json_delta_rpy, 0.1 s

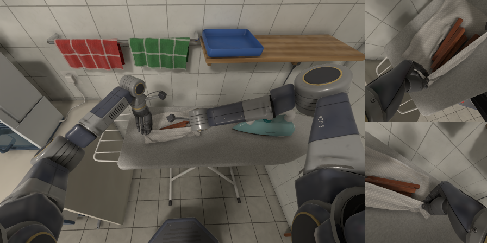R 537 -86 931, 4 -1 -100, 99 -16 4, 0, tips 14 43 124, 16 53 126, 2 48 126, -13 47 122, -28 48 110. L 514 128 944, -61 0 -79, -79 0 61, 0, tips 16 -56 120, 21 -68 125, 5 -40 122, -13 -53 122, -28 -55 109. Base. Camera 112 -5 1493, 64 -4 -77, -7 -100 0

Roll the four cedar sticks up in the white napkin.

{"right": {"position": {"x": 0.1, "y": -0.1, "z": 1.9}, "rotation": {"roll": 0.1, "pitch": 0.5, "yaw": 0.6}}}
